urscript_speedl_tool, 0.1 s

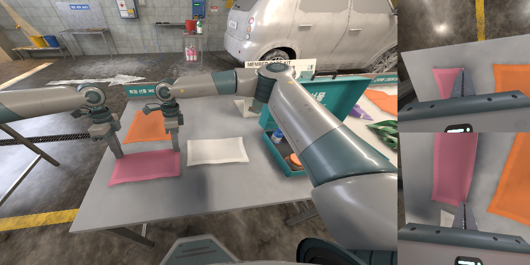R -101 472 371, 3 97 -23, -15 23 96, 3. L -341 472 335, 4 97 -23, -14 23 96, 3. Base. Head -7 45. Camera 1349, 0 71 71, 100 0 0

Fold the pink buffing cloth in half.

speedl(in_tool([0.000, 0.000, 0.000, 0.00, 0.00, 0.00]), a=5) # right
rq_move(248) # right
speedl(in_tool([0.000, 0.000, 0.000, 0.00, 0.00, 0.00]), a=5) # left
rq_move(248) # left
set_base([0.000, 0.000, 0.00])
set_head([0.00, 0.00])
